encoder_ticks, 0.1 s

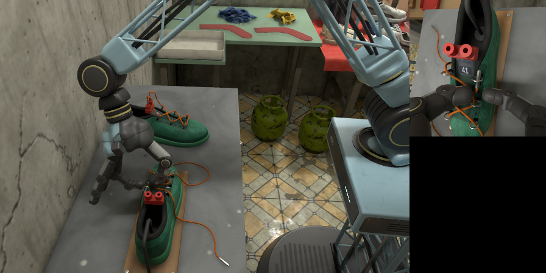R joints -3 35 9 94 18 68 -5, 665 198 97, -32 31 -90, 94 16 -29, 13, tips 0 -19 158, 30 124 157, 0 17 160, -30 125 157. Torso joints 523. Camera 481 700 701, 7 -75 -65, -99 -10 1
2013,2443,2146,3121,2248,2824,1992,13,0,-19,158,30,124,157,0,17,160,-30,125,157,523

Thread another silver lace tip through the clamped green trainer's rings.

2012,2443,2147,3123,2248,2822,1994,3,0,-15,158,30,125,157,0,12,160,-30,125,157,523
